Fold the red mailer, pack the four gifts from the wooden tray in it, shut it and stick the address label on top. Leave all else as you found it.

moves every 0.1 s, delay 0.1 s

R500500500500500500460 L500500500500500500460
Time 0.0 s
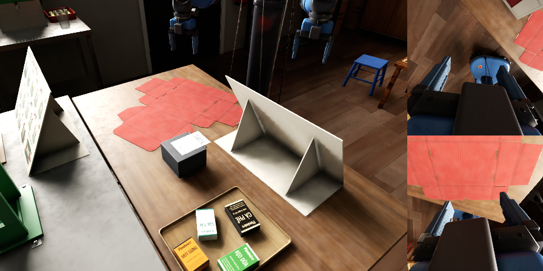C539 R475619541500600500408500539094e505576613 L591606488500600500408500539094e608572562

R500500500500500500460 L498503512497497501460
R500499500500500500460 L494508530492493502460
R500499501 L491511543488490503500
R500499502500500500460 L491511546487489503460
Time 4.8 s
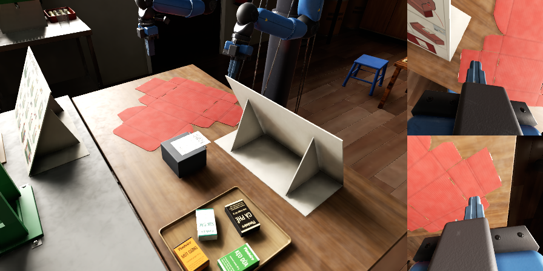C539 R436632555500600500441500581000e499587602 L521628487478593470418500557000e602595542

R500510500e499516499 L500510500e498517499
hold
hold
hold
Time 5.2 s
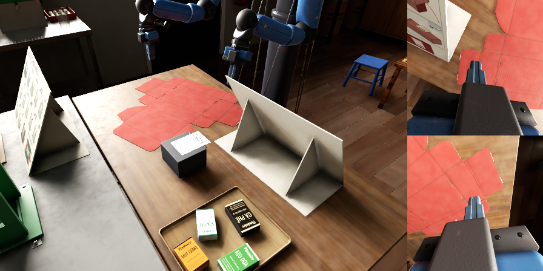C539 R435634555500600500441500581000e498591602 L521631487478593469418500557000e601599542

hold
hold
R491512492496495504500 L494513494
R482523483492490508500 L488526488
R479527480491489509500 L485530486
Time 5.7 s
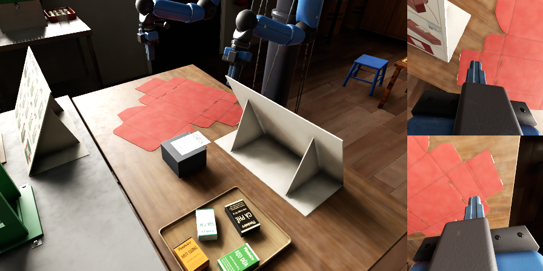C539 R434636554498600498438500579000e499591602 L520633487478593469418500557000e600599542

R479526479490489509500 L485529487
R479526479490489510500 L486529487
R479525480490489510500 L486529487500499500500
R481525481491489509500 L487529488
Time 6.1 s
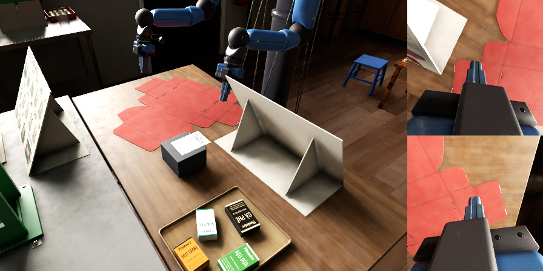C539 R424649544485597481425501566000e497590602 L513648480479593470418500557000e593600538

R484526484492491508500 L488529490
R490528489494494505500 L491530494
R497529495 L495530498
R500526498 L498526501
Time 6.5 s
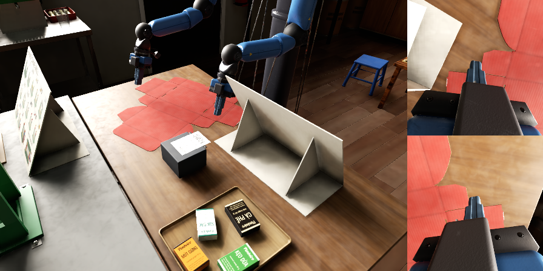C539 R419660538480593470418501557000e495589601 L509660476479593470417500556000e589600535

R502522499500500501500 L500521502
R502516499 L499516502
R502511499 L499511501
R501506499 L499505501
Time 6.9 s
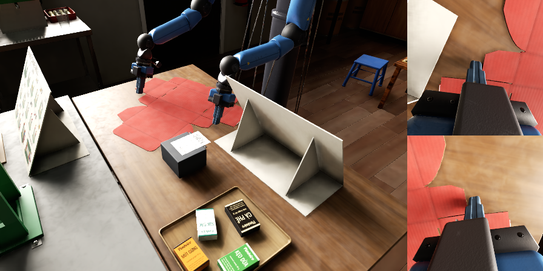C539 R419670537479593469417500556000e492587598 L508670476479593469417500556000e587599534

hold
L500501500
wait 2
R500503500 L500503500
R500504500 L500504500
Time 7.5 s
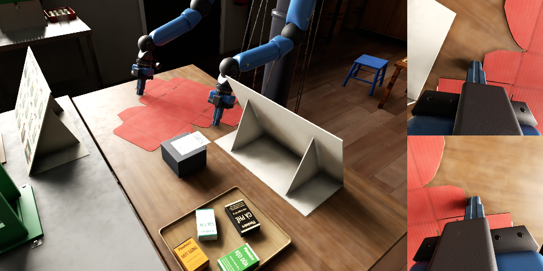C539 R419671537479593469417500556000e492587598 L508671477479593469417500556000e587599534

hold
hold
R503503497 L496503501
R505501495 L493501503
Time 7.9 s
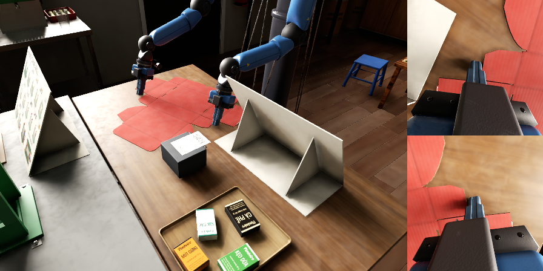C539 R419671537479593469417500556000e492587598 L508671477479593469417500556000e587599534

R506501494 L492501504
R504500495 L493500503
R502498497 L495498502
R502495498 L496495502
